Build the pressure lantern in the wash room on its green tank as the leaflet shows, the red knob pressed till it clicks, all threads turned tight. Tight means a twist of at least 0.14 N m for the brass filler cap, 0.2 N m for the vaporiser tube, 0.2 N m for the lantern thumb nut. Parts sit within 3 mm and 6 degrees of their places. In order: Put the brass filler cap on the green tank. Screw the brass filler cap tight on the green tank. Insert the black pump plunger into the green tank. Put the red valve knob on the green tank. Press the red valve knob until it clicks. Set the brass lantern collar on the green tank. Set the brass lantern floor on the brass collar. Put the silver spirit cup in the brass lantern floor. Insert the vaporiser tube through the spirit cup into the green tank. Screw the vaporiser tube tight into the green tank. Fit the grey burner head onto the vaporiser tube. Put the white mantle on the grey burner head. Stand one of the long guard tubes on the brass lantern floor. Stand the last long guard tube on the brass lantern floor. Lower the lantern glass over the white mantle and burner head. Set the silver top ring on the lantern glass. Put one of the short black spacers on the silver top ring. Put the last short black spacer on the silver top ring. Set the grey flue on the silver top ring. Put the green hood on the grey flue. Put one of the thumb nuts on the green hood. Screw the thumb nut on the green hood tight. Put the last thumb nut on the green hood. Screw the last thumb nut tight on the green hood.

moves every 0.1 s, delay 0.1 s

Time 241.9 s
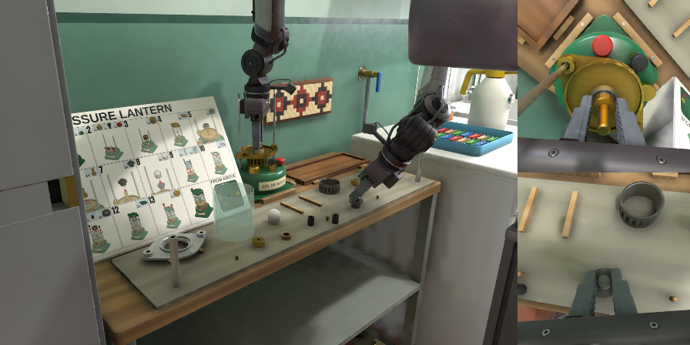C519 R558599490453581535560500580017e620503533 L499576524500600500474500403026e505467458

L500498499500482500500
L500498499500462500500
L500500498500450500500
L500500498500445500500
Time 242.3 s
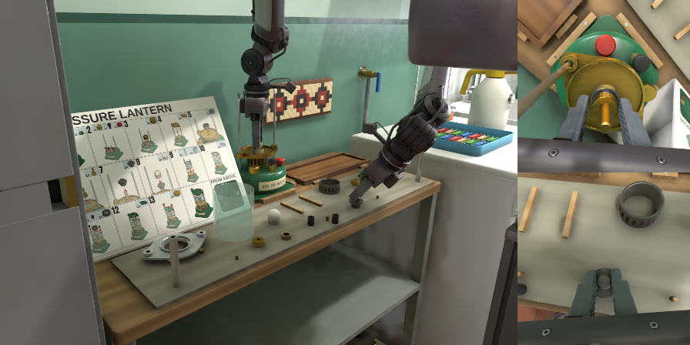C519 R558599490453581535560500580017e620503533 L499575524500600500494500400034e504468457

L500500498500443500500
L501500497500443500500
L500499497500443500500
L500499498500444500500
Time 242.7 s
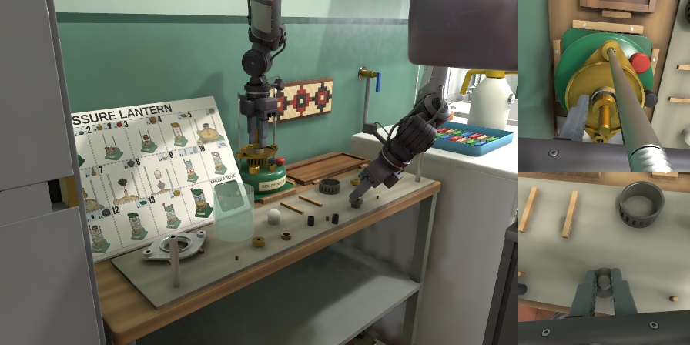C519 R558599490453581535560500580017e620503533 L499575524500600500572500430034e502474456

L501499498500448500500
L501499498500455500486
L500500498500472500500
L500500498500492501500
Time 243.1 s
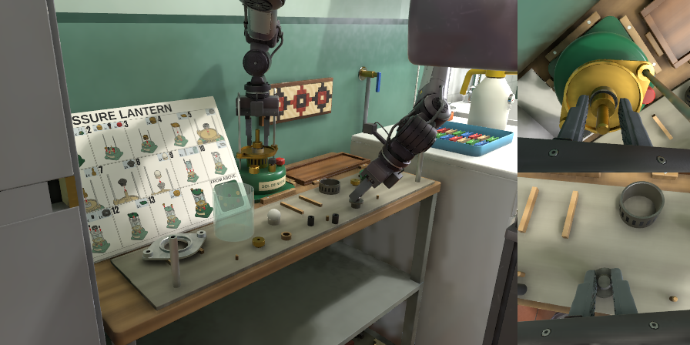C519 R558599490453581535560500580017e620503533 L499575524500600500600500502034e502479455

L501499498500517500500
L501498498500538500500
L501499498500550500500
L501499499500555500500
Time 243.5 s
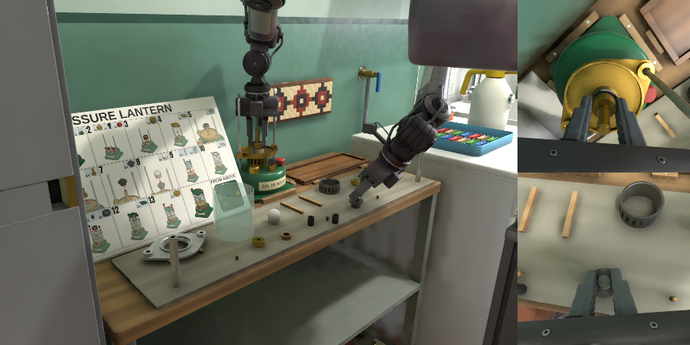C519 R558599490453581535560500580017e620503533 L499576524500600500598500482026e502478455

L501499499500557500500
L501499499500557500500
L500499499500557500500
L500499499500556500500
